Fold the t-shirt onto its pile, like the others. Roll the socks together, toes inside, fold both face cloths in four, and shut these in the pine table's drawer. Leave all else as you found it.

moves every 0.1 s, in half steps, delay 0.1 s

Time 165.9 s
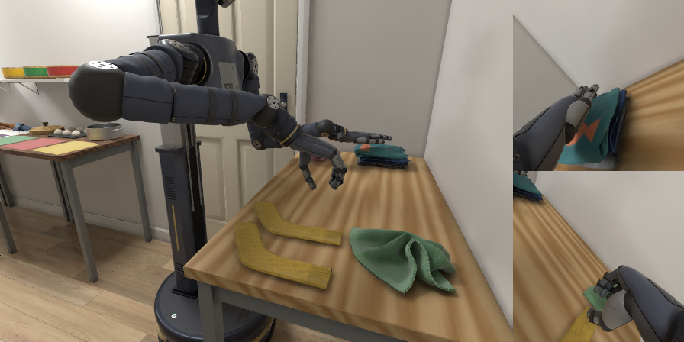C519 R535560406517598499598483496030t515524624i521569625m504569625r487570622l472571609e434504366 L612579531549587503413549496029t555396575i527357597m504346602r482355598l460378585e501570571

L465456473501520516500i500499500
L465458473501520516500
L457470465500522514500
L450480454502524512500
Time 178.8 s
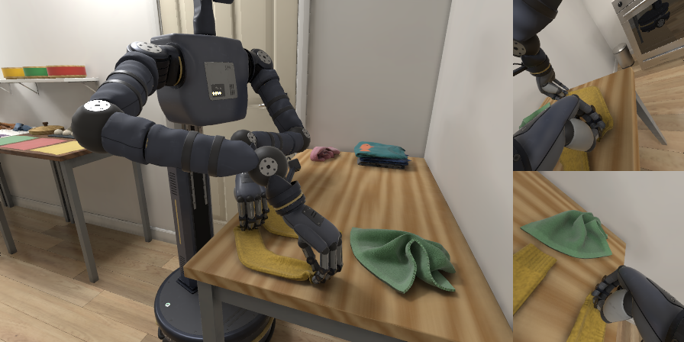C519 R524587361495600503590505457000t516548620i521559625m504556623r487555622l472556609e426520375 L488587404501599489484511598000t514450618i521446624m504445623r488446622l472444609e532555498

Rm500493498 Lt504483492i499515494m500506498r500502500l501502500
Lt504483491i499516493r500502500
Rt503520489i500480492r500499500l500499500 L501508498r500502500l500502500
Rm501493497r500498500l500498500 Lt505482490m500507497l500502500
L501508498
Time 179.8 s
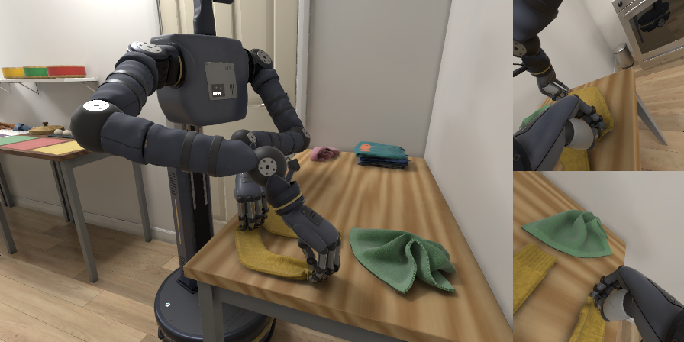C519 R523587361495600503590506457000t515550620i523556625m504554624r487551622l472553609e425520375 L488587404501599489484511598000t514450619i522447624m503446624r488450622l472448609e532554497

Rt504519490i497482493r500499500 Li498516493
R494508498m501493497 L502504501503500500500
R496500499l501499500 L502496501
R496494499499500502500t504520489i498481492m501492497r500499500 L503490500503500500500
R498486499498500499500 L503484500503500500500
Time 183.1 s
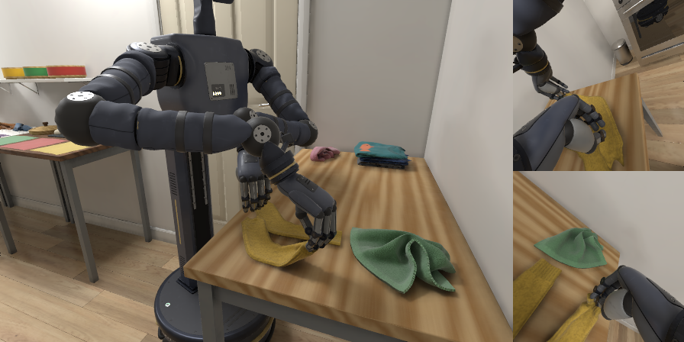C519 R522574367499600500591501458000t514552620i523554625m503554625r487549622l472550609e421515374 L490575406501600496484504599008t515464623i521441625m504441625r488441621l472439609e537547492

L507506490t500504500i500496500
L508506489t500506500i500493500m500493500r500493500l500493500
L507504490t500503500i500496500m500496500l500497500
L507504490500502500500t500506500i500494500m500494500r500494500l500495500
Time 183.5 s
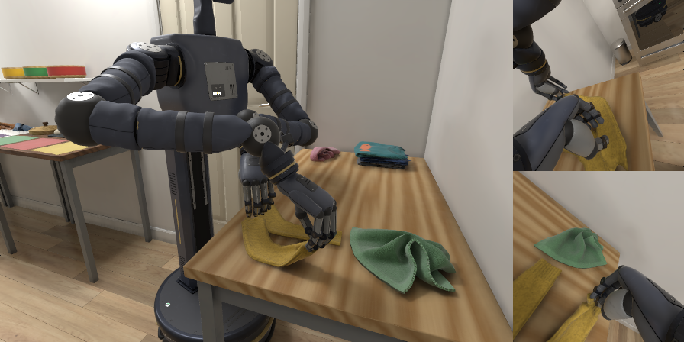C519 R522574367499600500591501458000t514552620i523554625m503554625r487549622l472550609e421515374 L491576404501600497484503599023t515472624i521434625m504434625r488433621l472431609e537547491

L507506490t500504500r500496500
L507506490t500506500i500494500m500494500r500494500l500494500e509488494
L507504490e513482492
L508508493e512484494
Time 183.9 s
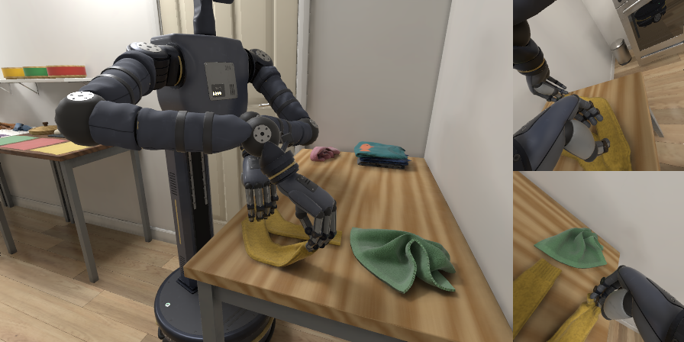C519 R522574367499600500591501458000t514552620i523554625m503554625r487549622l472550609e421515374 L493577402500600497485503599035t515478624i521428625m504428625r488428622l472426609e538545490

L504512495e508490496
L501514496
L501512496
L500508497
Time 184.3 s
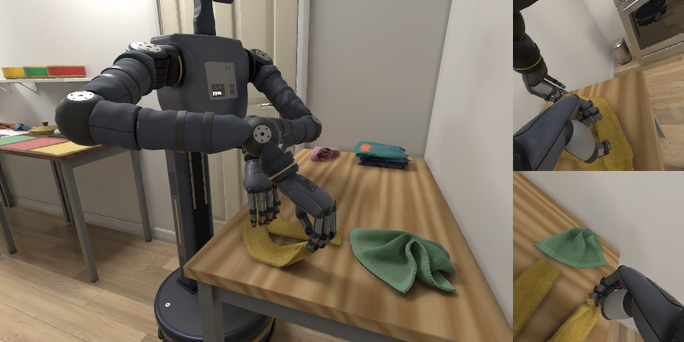C519 R522574367499600500591501458000t514552620i523554625m503554625r487549622l472550609e421515374 L494580400501600497485503599040t515480624i521425625m504425625r488425622l472424609e540543489

L500502500500502500500
hold
hold
L496500509t500499500i500499500r500501500l500501500
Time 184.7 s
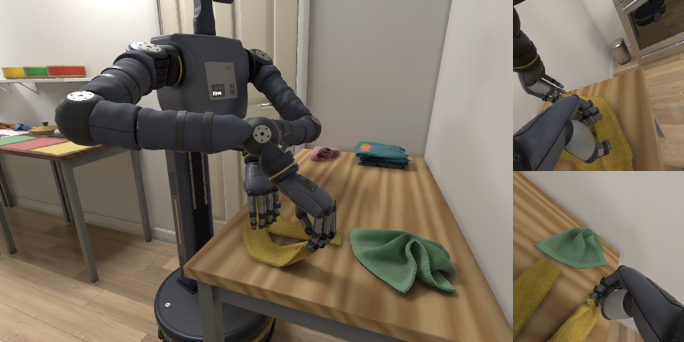C519 R522574367499600500591501458000t514552620i523554625m503554625r487549622l472550609e421515374 L494581400500600497486503599040t515480624i521425625m504425625r488425622l472424609e540544490

L493502520500502500500t500495500i500502500m500501500r500502500
L492504524t500499500m500502500
L492506524502502501500t500495499m500501500r500503500l500502500
L492506524502504501500t500501500i500502500m500502500r500502500
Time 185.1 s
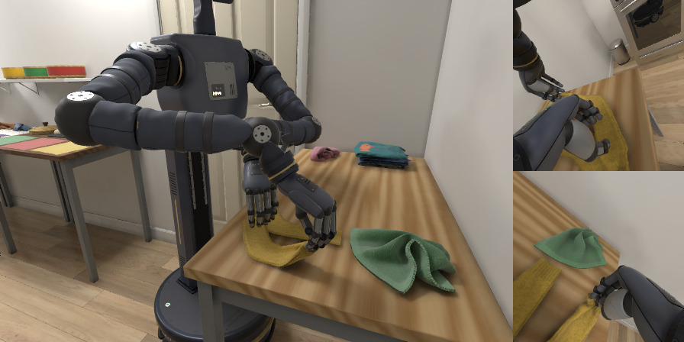C519 R522574367499600500591501458000t514552620i523554625m503554625r487549622l472550609e421515374 L493581403501600497487503599036t515477624i521427625m504426625r488426622l472424609e541545492

L492504521t500494499i500502500m500501500
L496506512t501488498i500506499m500503499
L499510504t500502500i500499500m500499500
L499512502t500505501i500499500m500501500
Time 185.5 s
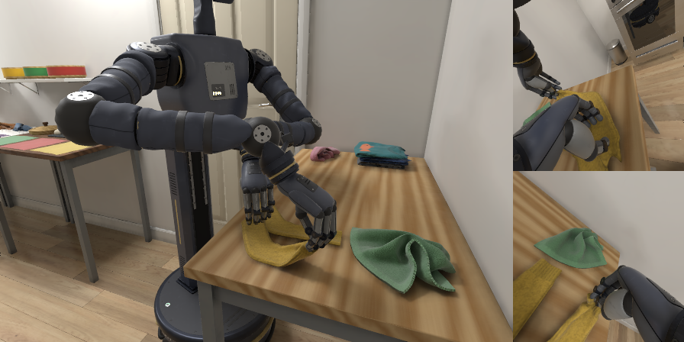C519 R522574367499600500591501458000t514552620i523554625m503554625r487549622l472550609e421515374 L491582407500600497489503599029t515473623i521430625m504428625r488428622l472426609e541546494

L499512502m500500501
L499510502
L500510503
hold
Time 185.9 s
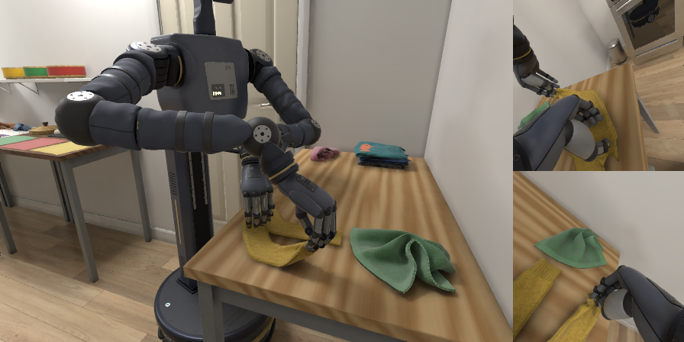C519 R522574367499600500591501458000t514552620i523554625m503554625r487549622l472550609e421515374 L491585408500600497489503599033t515477624i521429625m504429625r488428622l472426609e541547495

L500502500
hold
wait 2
L500502500
L500506500
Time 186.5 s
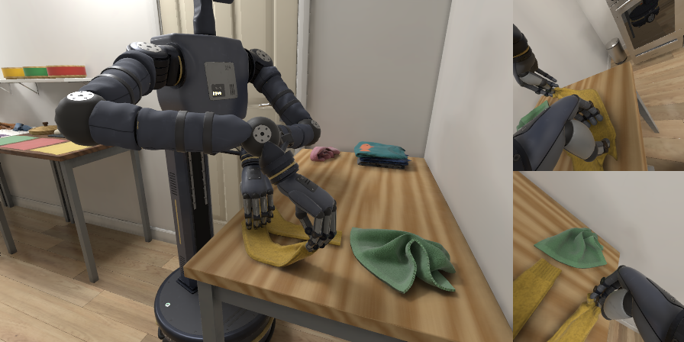C519 R522574367499600500591501458000t514552620i523554625m503554625r487549622l472550609e421515374 L491586408500600497489503599034t515477624i521429625m504429625r488428622l472426609e541548495

L500506500
L500506500
L500508500
L500510500
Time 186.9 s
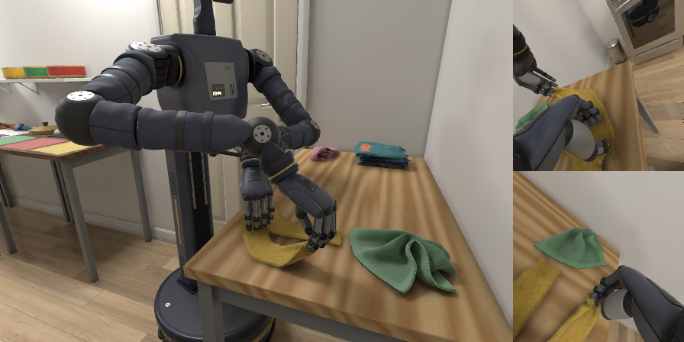C519 R522574367499600500591501458000t514552620i523554625m503554625r487549622l472550609e421515374 L491587408500600497489503599034t515478624i521429625m504429625r488428622l472426609e540548495

hold
L502508501
hold
hold
Lt501500501
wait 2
Lt501497500m500501500r500505500l500506500
L501508498t501488497i500505499m500504499r500506500
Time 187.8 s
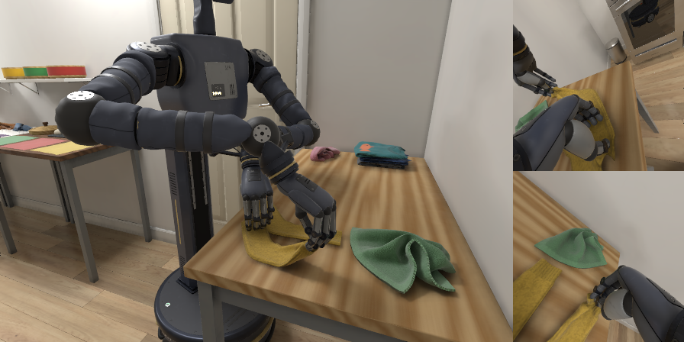C519 R522574367499600500591501458000t514552620i523554625m503554625r487549622l472550609e421515374 L491587408500600498489502599034t515477625i521429625m504429625r488428622l472426609e540548495

Lt502478494i500510498m500507498
L502506497t503468488i500516496m500509497
L502504497t503474490i500514497m500508498r500502500l501502500
L500504497i500510498m500507499r500503500l501504500
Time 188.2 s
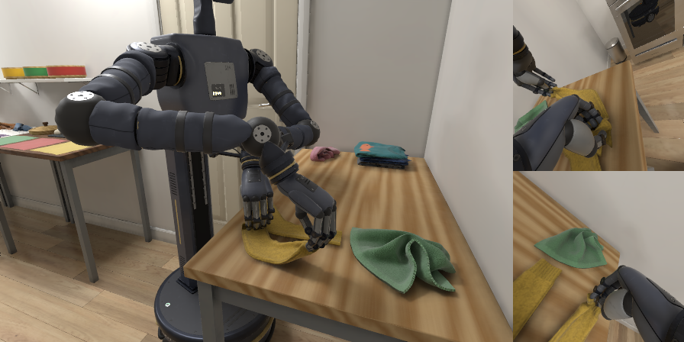C519 R522574367499600500591501458000t514552620i523554625m503554625r487549622l472550609e421515374 L491587407500600498489502599006t516458619i521438623m504435623r488434621l472432609e540548495

L500504497i499510497r500504500l500504500
L501506498t502490496i499511497m500505500r500505500l500505500
L502508497t502488495i499513496m501505499r500505500l500504500
L502508497t502489496i499512496
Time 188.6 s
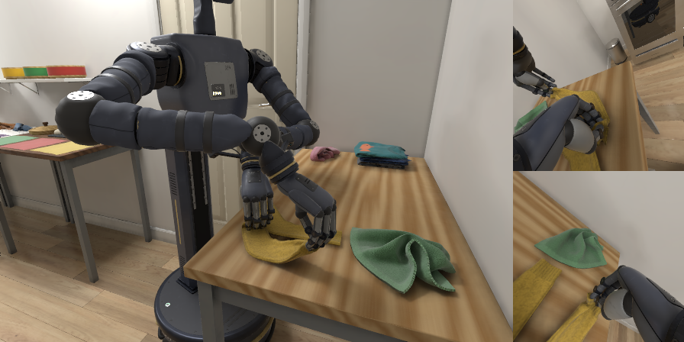C519 R522574367499600500591501458000t514552620i523554625m503554625r487549622l472550609e421515374 L491587407500600497489503599000t516452618i521439624m504441623r488438622l472436609e540548495

L502508497t502486494i499514496m500505499r500503500l500503500
L502508497
L502508497t502485493i500516495m500506498r500502500l500502500
L504508495t503483492i500516494m501506498r500502500l500502500
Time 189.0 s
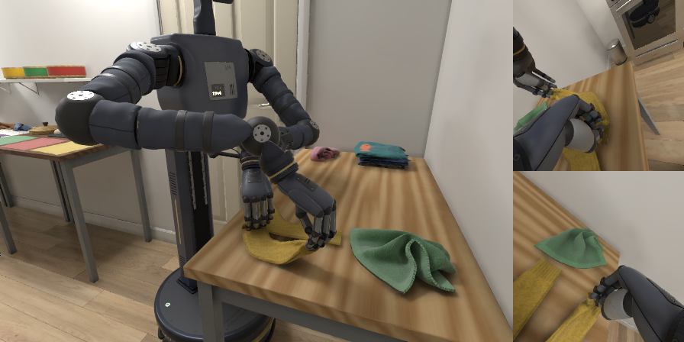C519 R522574367499600500591501458000t514552620i523554625m503554625r487549622l472550609e421515374 L491587406500600497489503599000t516452619i520439625m504442624r488442622l472440609e540548495

Li500517494m501507498r500502500l500502500
L501508496r500502500l500502500
Lt502482491m500507497
Li498518493r500502500l500502500
